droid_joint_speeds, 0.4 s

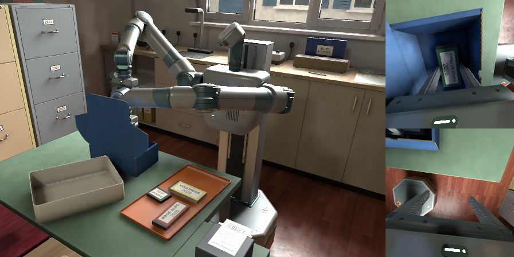R joints 9 130 -10 134 121 -64 30, 347 -441 870, 0 0 -100, 0 -100 0, 128. L joints 102 -18 -101 63 -73 82 -6, 559 -248 767, 0 0 -100, -100 -8 0, 61. Torso joints 472. Base. Camera 1377 597 1401, -78 -49 -40, -54 84 3

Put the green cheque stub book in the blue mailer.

[0.00, 0.00, 0.00, 0.00, 0.00, 0.00, 0.00, 0.00, -0.01, -0.01, 0.00, -0.01, 0.00, 0.00, 0.00, 0.42, 0.000, 0.000, 0.000, 0.000]
